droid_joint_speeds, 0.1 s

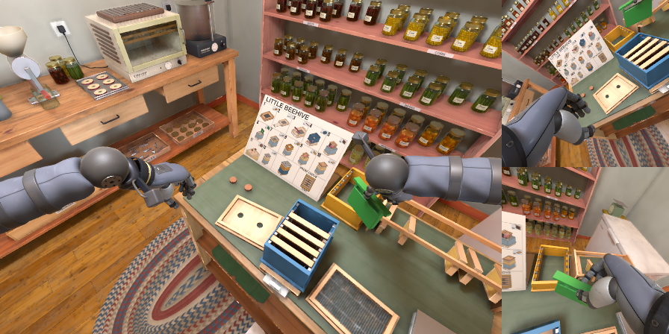R joints 96 68 -118 123 45 -90 146, 470 -382 1084, 25 5 -97, 20 -98 0, 5, tips 15 32 125, 16 60 126, 7 45 63, -10 42 56, -22 42 51. L joints 69 53 -79 115 64 -55 20, 501 128 1099, 0 0 -100, -71 71 0, 24, tips 15 -27 124, 21 -66 125, 4 -66 125, -12 -67 122, -28 -68 109. Torso joints 873. Base. Camera 130 -9 1585, 69 -8 -72, -11 -99 0

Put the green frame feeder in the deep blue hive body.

[0.09, -0.20, -0.02, 0.19, -0.10, 0.16, -0.32, 1.00, 0.000, 0.000, 0.000, 0.000, 0.000, 0.000, 0.000, 0.000, 0.000, 0.000, 0.000, 0.000, 0.000, 0.000, 0.000, 0.00, 0.00, 0.00, 0.00, 0.00, 0.01, 0.00, 0.76, 0.000, 0.000, 0.000, 0.000, 0.000, 0.000, 0.000, 0.000, 0.000, 0.000, 0.000, 0.000, 0.000, 0.000, 0.000, 0.002, 0.000, 0.000, 0.00]
